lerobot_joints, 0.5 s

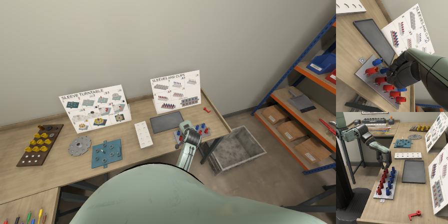R joints 40 -4 115 14 -69 -49, 476 -280 91, 6 -35 -93, 100 3 5, 0, tips 20 47 148, 31 65 149, 8 63 150, -13 49 74. Torso joints 761. Base. Head -17 52. Camera 102 -22 884, 59 -18 -79, -29 -96 0
{"j1.pos": 40.5, "j2.pos": -3.9, "j3.pos": 115.3, "j4.pos": 13.7, "j5.pos": -69.0, "j6.pos": -48.8, "grip.pos": 0, "thumb_x.pos": 19.8, "thumb_y.pos": 47.3, "thumb_z.pos": 148.4, "index_x.pos": 30.8, "index_y.pos": 65.0, "index_z.pos": 149.4, "middle_x.pos": 8.4, "middle_y.pos": 63.2, "middle_z.pos": 150.0, "ring_x.pos": -13.3, "ring_y.pos": 49.2, "ring_z.pos": 73.5, "t1.pos": 761.1, "forward.pos": 0.0, "left.pos": 0.0, "turn_left.pos": 0.0, "pan.pos": -17.1, "tilt.pos": 52.0}

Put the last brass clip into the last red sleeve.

{"j1.pos": 39.2, "j2.pos": -5.6, "j3.pos": 116.0, "j4.pos": 10.5, "j5.pos": -65.2, "j6.pos": -44.3, "grip.pos": 0, "thumb_x.pos": 19.7, "thumb_y.pos": 49.8, "thumb_z.pos": 147.5, "index_x.pos": 30.6, "index_y.pos": 64.4, "index_z.pos": 149.2, "middle_x.pos": 8.1, "middle_y.pos": 61.0, "middle_z.pos": 149.0, "ring_x.pos": -13.3, "ring_y.pos": 48.7, "ring_z.pos": 74.2, "t1.pos": 761.1, "forward.pos": 0.0, "left.pos": 0.0, "turn_left.pos": 0.0, "pan.pos": -17.1, "tilt.pos": 52.0}
